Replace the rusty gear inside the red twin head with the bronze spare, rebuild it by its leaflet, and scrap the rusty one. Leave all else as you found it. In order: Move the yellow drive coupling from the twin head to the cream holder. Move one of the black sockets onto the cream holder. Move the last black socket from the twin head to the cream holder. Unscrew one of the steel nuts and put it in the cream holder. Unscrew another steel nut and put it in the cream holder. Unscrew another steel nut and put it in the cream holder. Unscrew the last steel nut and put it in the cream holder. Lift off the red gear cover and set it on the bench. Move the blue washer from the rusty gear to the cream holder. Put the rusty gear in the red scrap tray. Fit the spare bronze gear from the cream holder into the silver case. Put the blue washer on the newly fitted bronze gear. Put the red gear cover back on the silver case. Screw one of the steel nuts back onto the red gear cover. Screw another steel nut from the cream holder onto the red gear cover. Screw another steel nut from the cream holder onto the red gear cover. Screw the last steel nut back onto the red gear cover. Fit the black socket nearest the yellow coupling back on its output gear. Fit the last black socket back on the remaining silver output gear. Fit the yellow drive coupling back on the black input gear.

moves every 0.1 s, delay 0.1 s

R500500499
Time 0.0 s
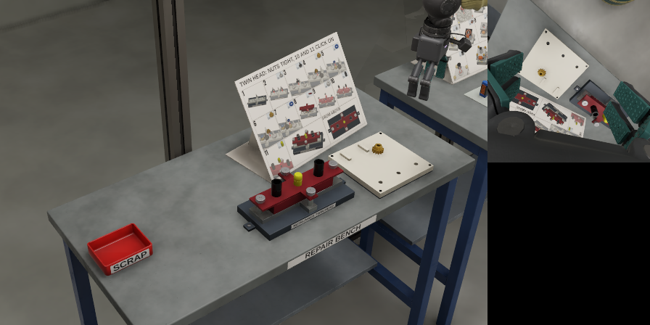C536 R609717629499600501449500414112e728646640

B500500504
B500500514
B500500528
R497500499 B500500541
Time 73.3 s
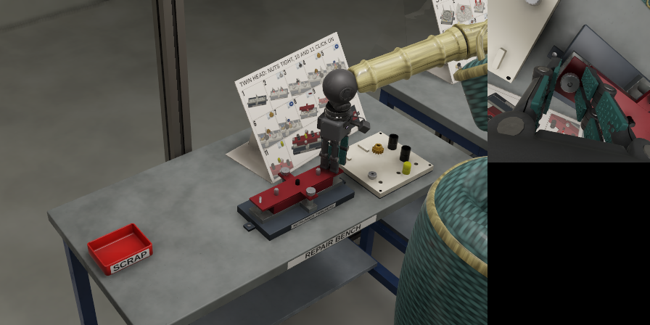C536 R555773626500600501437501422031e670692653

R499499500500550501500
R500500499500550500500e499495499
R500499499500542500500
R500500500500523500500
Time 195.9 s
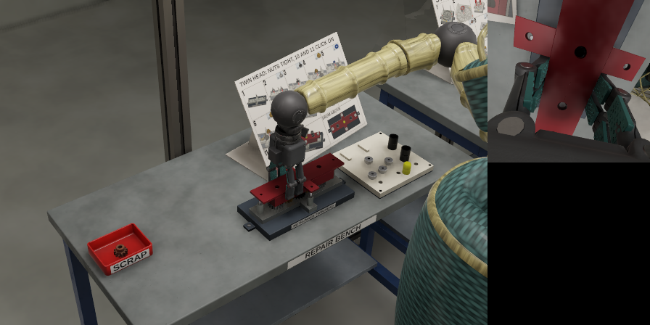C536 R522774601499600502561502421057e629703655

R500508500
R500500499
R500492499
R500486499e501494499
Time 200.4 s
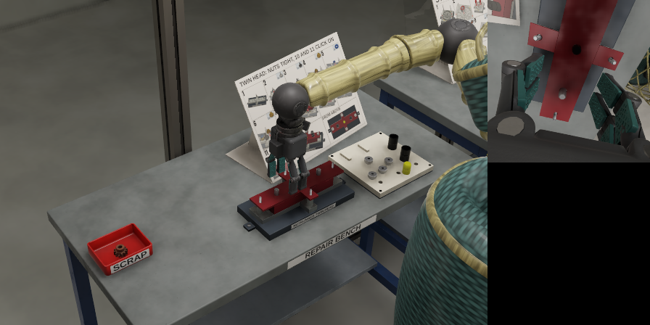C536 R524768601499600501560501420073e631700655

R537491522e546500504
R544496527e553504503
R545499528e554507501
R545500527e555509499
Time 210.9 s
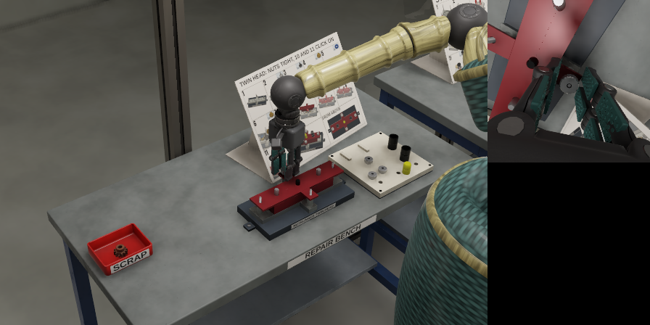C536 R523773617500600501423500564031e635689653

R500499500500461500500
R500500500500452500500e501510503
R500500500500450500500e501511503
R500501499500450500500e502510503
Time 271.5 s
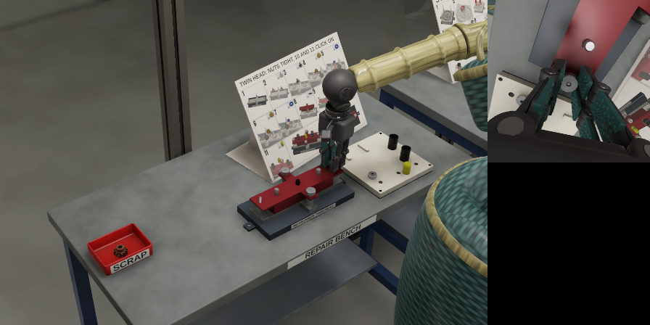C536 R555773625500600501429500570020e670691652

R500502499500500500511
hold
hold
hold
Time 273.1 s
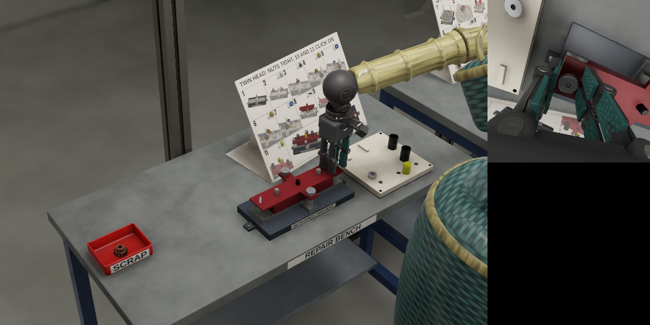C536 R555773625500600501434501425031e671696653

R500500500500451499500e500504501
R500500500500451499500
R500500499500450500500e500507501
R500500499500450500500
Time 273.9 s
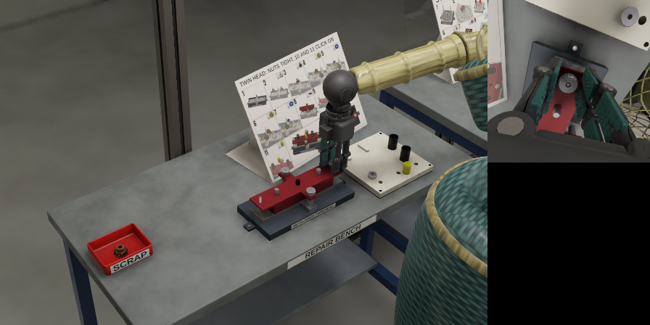C536 R555773625500600501571501430031e671700654

R501500500500450500500e502506501
R500499500500449500500
R499500499500450500500e500505501
R499500499500450500500
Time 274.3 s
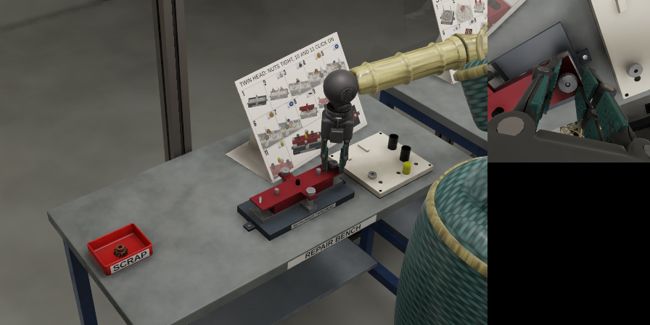C536 R555773625500600501600500499031e672702655

R500500500500450499500e500504501
R500499500500450500500
R500500499500450500500e501506501
R500500499500461500500
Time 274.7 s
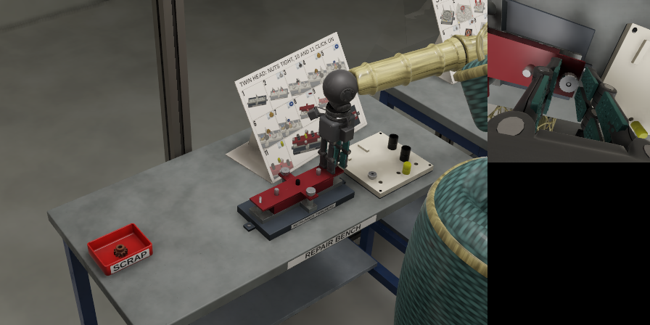C536 R555773625500600501574500568031e672704655

R500500500500482500500
R499500500500496500500
hold
hold
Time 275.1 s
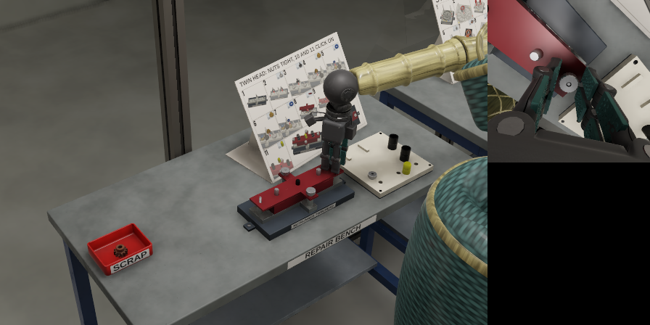C536 R555773625499600501545499589031e672705655

R500500500500500500469
hold
hold
R500499499
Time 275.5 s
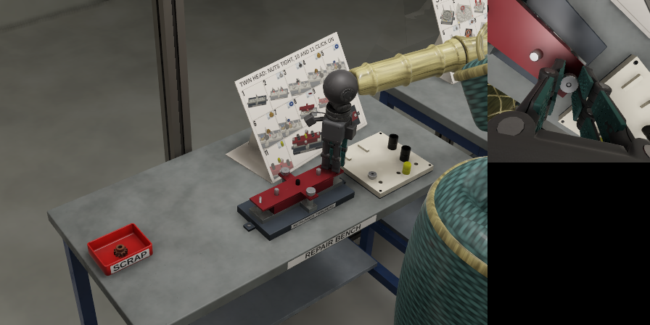C536 R555773625499600501545499589021e672705655

R500499499500512500500
R500499499500532500500e500499500
R500499499500545500500
R500499499500549500500
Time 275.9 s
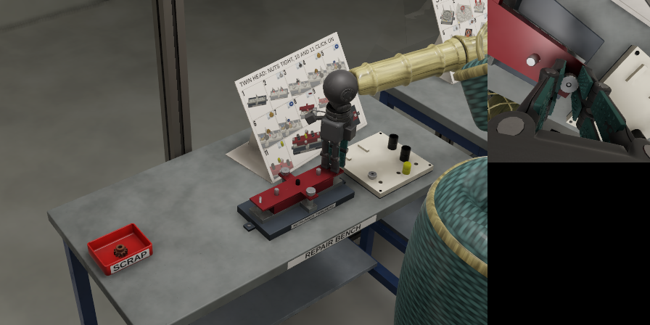C536 R555773625499600501564500577020e672704655

R500499499500550500500e499496499
R500499499500550500500
R500499499501550500500e500498500
R501499500501550500500
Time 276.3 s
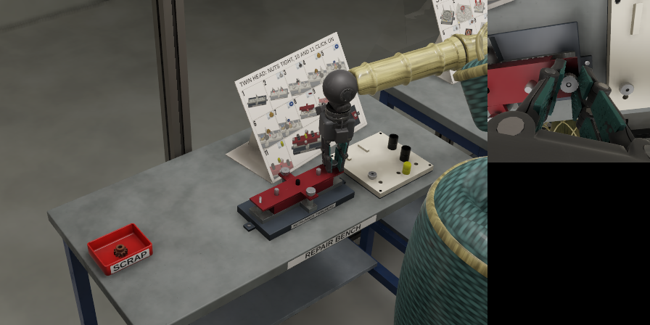C536 R555773625500600501599500512020e671702655

R501499500501550500500e501495499
R501499500501550500500
R501499500501550500500e500495499
R501499500501550500500
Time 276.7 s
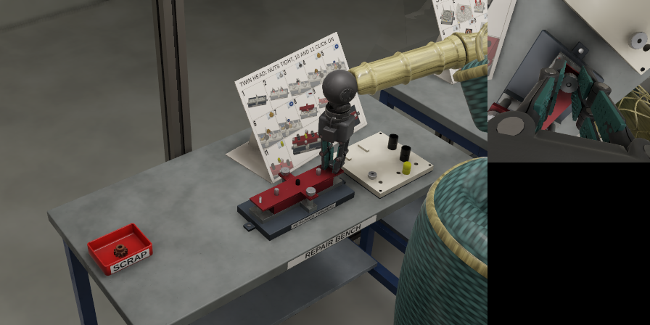C536 R555774625500600501580500440020e671700655

R501499500501550500500e501498500
R501499499501551500500
R501499499501551500500e501495499
R501499499501550500500
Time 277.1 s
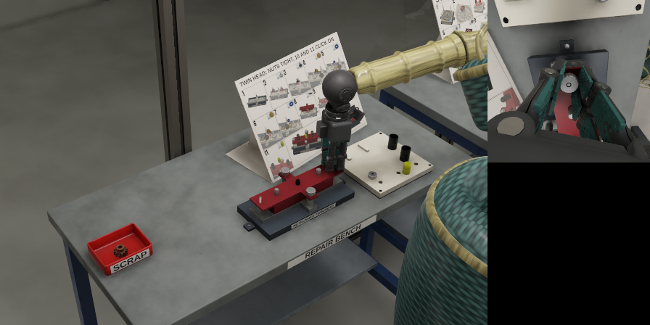C536 R555774625500600500517500401020e671699654

R501499499501550500500e501495499
R501499499501550500500
R501499499501550500500e500495499
R501499499501550500500
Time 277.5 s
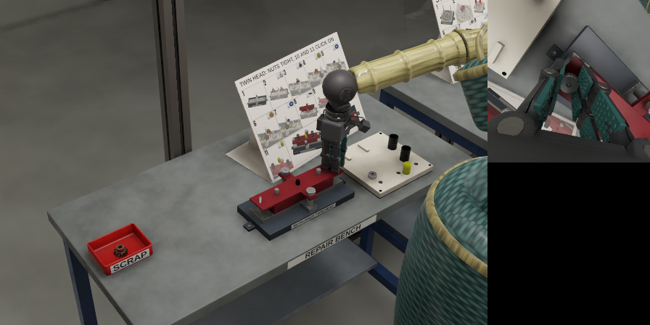C536 R555774625500600500444500417020e671696654

R501499499501550500500e500496499
R500499498501550500500
R500499498501550500500e499495499
R500499498501550500500
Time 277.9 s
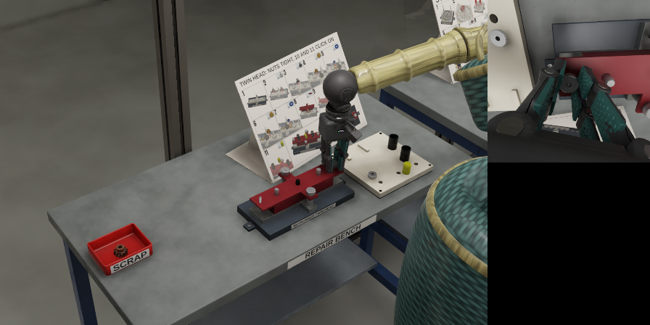C536 R555774625499600501402499479020e671694653

R500499498500550500500e498493498
R500499498500550500500e500495499
R500498498500545500500
R500498498500527500500
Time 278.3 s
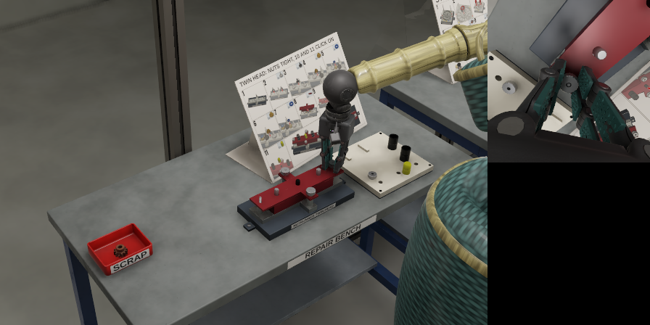C536 R555774625500600501415499552020e670692653

hold
hold
R500498498500500500511
hold
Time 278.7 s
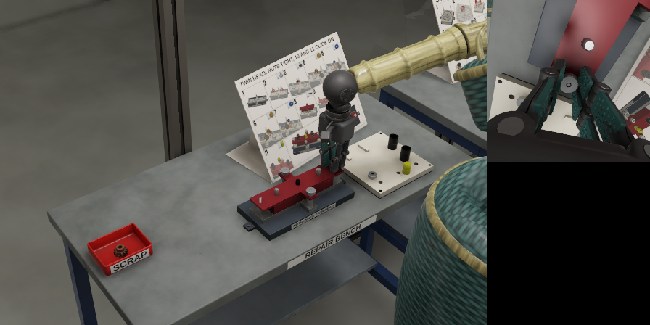C536 R555774625500600501430499571020e670691652

hold
hold
R499501500500499500500
R500500500500486500500e500504501
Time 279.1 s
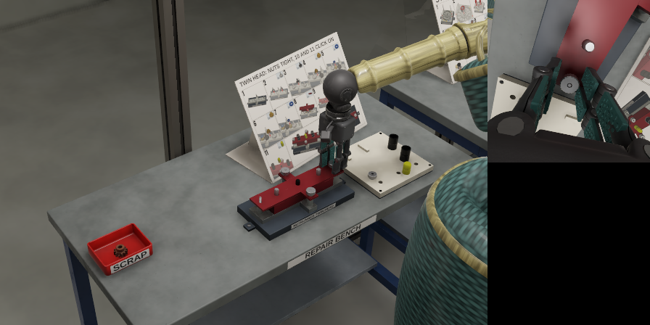C536 R555773625500600501430499571031e670691652

R501500500500466500500
R500500500500454500500e503508502
R499499499500451500500
R499500499500450499500e500506502
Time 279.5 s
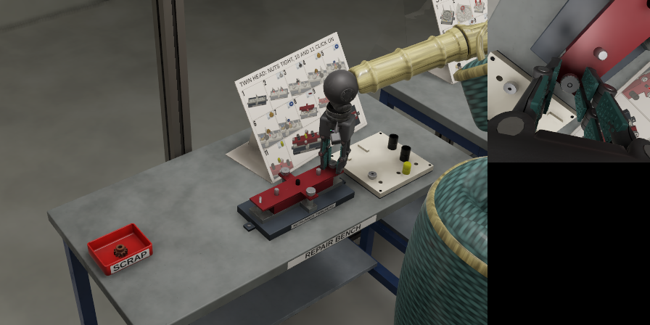C536 R555773625499600501406499535031e671693653

R499499499500450499500
R500500500500450500500e501505501
R500500500500450500500
R500500500500450500500e502508502
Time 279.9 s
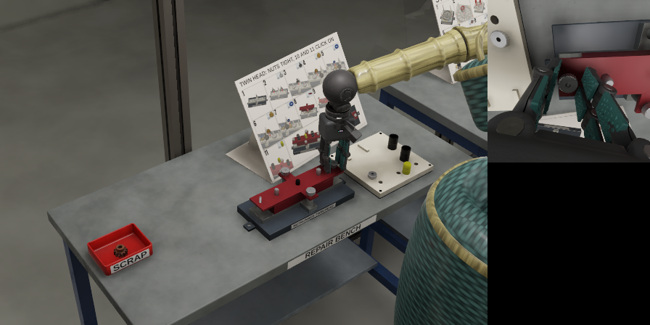C536 R555773625500600501408500461031e671695653

R499499500500450499500
R500500500500450499500e500505501
R500500499500450500500
R500500499500450500500e501506501
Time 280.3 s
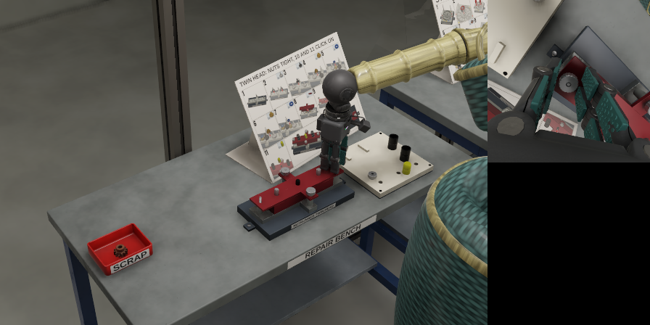C536 R555773625500600501461501408031e671697654

R500499500500450500500
R500500500500450499500e499504501
R500500499500450499500
R500500499499450500500e500506501
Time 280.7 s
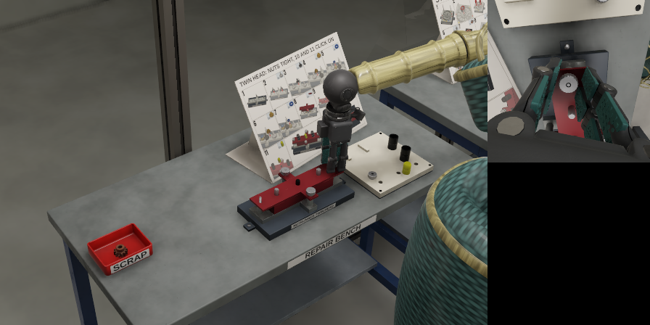C536 R555773625500600501535501406031e671699654

R500499499499450500500
R500500500500450500500e500506501
R499500500500450500500
R499500500500450500500e501506501
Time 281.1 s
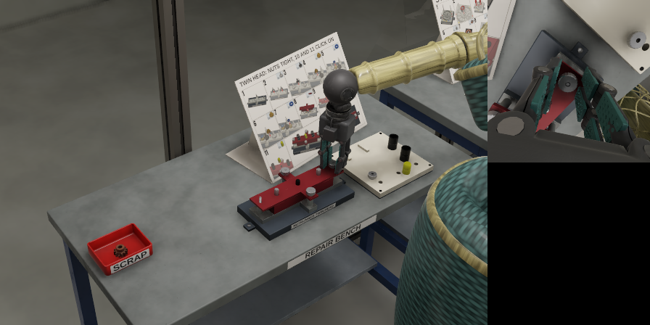C536 R555773625500600501590501456031e671701655

R500499499500450500500
R500500499500450500500e501505501
R500500499500450500500
R500500500500450499500e500504501
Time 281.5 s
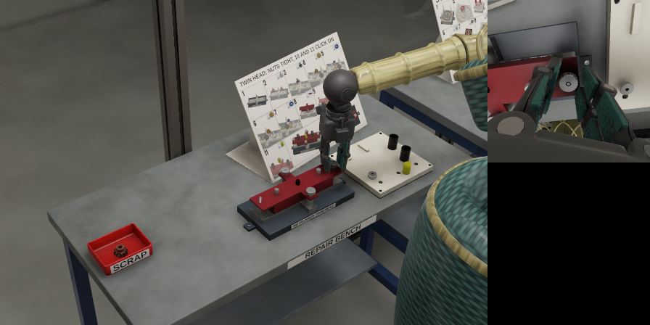C536 R555773625499600501595500530031e672703655

R499499500500450500500
R499500500500456500500e501505501
R500500499500475500500
hold
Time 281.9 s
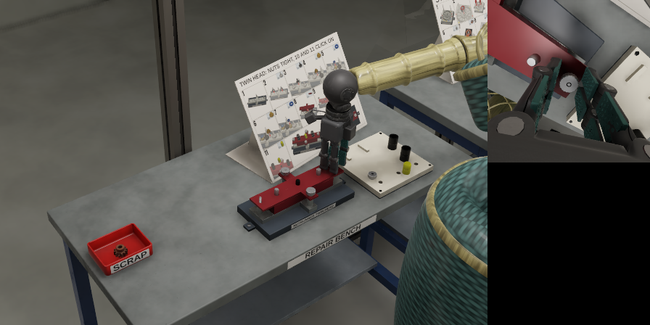C536 R555773625499600501551499586031e672704655

hold
R500500500500500500469
hold
hold
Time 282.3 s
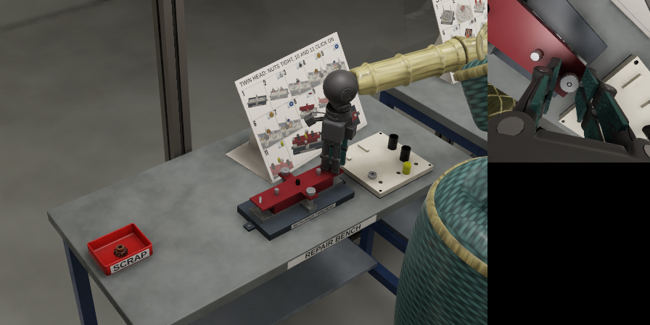C536 R555773625499600501545500589029e672705655

hold
R500499499500501500500
R500499499500515500500
R500499499501536500500
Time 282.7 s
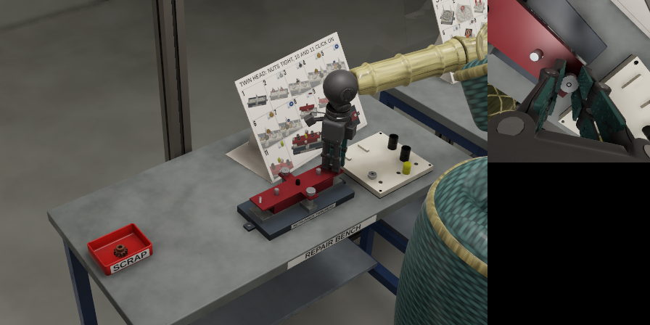C536 R555773625499600501546500589020e672705655

R500499499501547500500e498496499
R500499499500549500500
R500499499500550500500e500498500
R500499499501550500500
